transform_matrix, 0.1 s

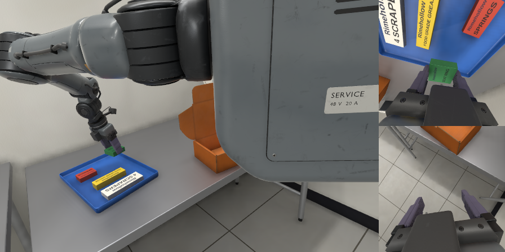R 477 -214 162, 3 49 -87, 100 -5 0, 94. L 478 610 98, 25 -12 -96, 45 89 1, 59. Base. Camera -291 156 490, 92 15 -36, 12 -99 -9
right matrix: 0.041 0.999 0.027 0.477 0.868 -0.049 0.494 -0.214 0.495 0.003 -0.869 0.162; gripper: 0.094
left matrix: -0.855 0.454 0.250 0.478 0.437 0.891 -0.121 0.610 -0.278 0.006 -0.961 0.098; gripper: 0.059
base: 0.000 0.000 0.000

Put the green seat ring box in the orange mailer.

right matrix: 0.041 0.999 0.027 0.477 0.868 -0.049 0.494 -0.214 0.494 0.003 -0.869 0.162
left matrix: -0.915 0.309 0.260 0.468 0.296 0.951 -0.087 0.566 -0.274 -0.002 -0.962 0.105; gripper: 0.056
